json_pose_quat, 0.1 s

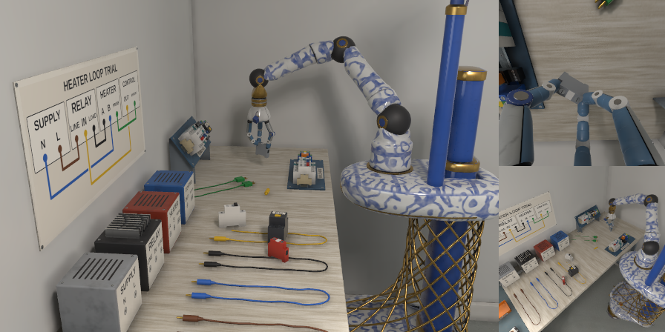R 539 -162 105, 0 -1 -100, 85 -53 1, 24, tips 0 -44 148, 5 6 143, -6 6 143. Base. Camera 360 1701 647, 11 -94 -32, -99 -11 -1
{"arm": {"position": [0.539, -0.162, 0.105], "rotation": [0.006, 0.874, 0.486, -0.002], "gripper": 0.024, "thumb": [0.000, -0.044, 0.148], "index": [0.005, 0.006, 0.143], "middle": [-0.006, 0.006, 0.143]}, "base": [0.000, 0.000, 0.000]}

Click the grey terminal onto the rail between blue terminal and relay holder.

{"arm": {"position": [0.492, -0.163, 0.124], "rotation": [0.003, 0.831, 0.557, -0.007], "gripper": 0.009, "thumb": [0.000, -0.021, 0.143], "index": [-0.012, -0.008, 0.128], "middle": [0.011, -0.009, 0.127]}}
